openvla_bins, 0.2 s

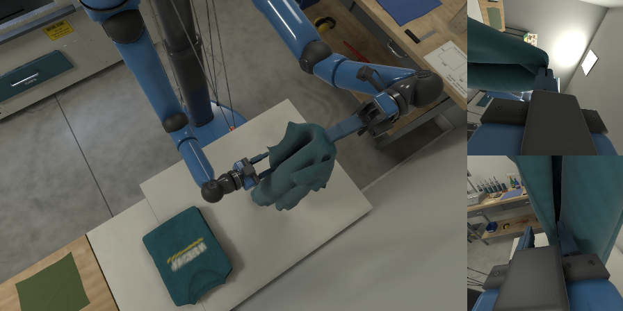R 125 23 888, 86 -41 31, 49 83 -26, 46. L 207 -43 542, -89 45 -5, -8 -26 -96, 2. Base. Camera 1243, 0 -30 -95

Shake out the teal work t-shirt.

128 128 128 128 128 128 125 128 128 128 128 128 128 0 128 128 128
